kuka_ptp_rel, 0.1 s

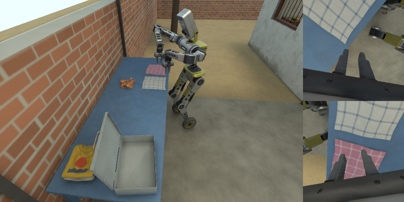R joints 117 38 -113 124 -75 74 -10, 340 -119 193, 0 0 -100, 100 0 0, 36. L joints 110 40 -106 124 102 -80 -9, 339 121 193, -1 0 -100, -100 0 1, 24. Torso joints 398. Base. Camera 928 1437 1013, -23 -73 -65, -95 31 -1

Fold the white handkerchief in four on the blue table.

R: PTP_REL {A1 0.07, A2 0.04, A3 0.02, A4 0.16, A5 -0.01, A6 0.00, A7 0.12}
L: PTP_REL {A1 0.06, A2 0.02, A3 0.03, A4 0.15, A5 0.00, A6 0.00, A7 0.13}
SET_base({forward -0.1, left 0.0, turn_left 1.00})
